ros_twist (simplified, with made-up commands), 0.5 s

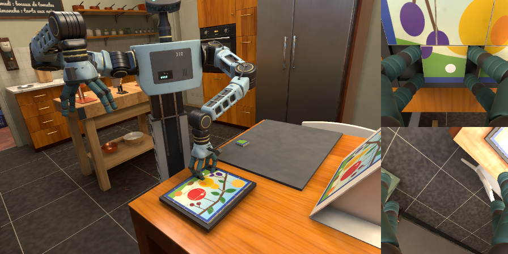R 451 -363 366, 0 0 -100, 43 91 0, 112, tips 19 -66 131, 19 66 131, -19 66 131, -19 -66 131. L 441 -16 34, 1 0 -100, 42 -91 1, 47, tips 19 31 131, 19 -32 131, -19 -32 131, -19 31 131. Base. Camera 1146 -302 526, -88 31 -36, 36 93 -9

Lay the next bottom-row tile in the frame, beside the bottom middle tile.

right_twist: {linear: {x: 0.000, y: 0.001, z: 0.000}, angular: {x: 0.00, y: 0.00, z: 0.00}}
right_gripper: {position: 0.112}
right_thumb: {thumb_x: 0.000, thumb_y: 0.000, thumb_z: 0.000}
right_index: {index_x: 0.000, index_y: 0.000, index_z: 0.000}
right_middle: {middle_x: 0.000, middle_y: 0.000, middle_z: 0.000}
right_ring: {ring_x: 0.000, ring_y: 0.000, ring_z: 0.000}
left_twist: {linear: {x: 0.016, y: -0.030, z: 0.011}, angular: {x: -0.22, y: -0.10, z: 0.00}}
left_gripper: {position: 0.055}
left_thumb: {thumb_x: 0.000, thumb_y: 0.007, thumb_z: 0.000}
left_index: {index_x: 0.000, index_y: -0.008, index_z: 0.000}
left_middle: {middle_x: 0.000, middle_y: -0.008, middle_z: 0.000}
left_ring: {ring_x: 0.000, ring_y: 0.008, ring_z: 0.000}
cmd_vel: {linear: {x: 0.000, y: 0.000}, angular: {z: 0.000}}
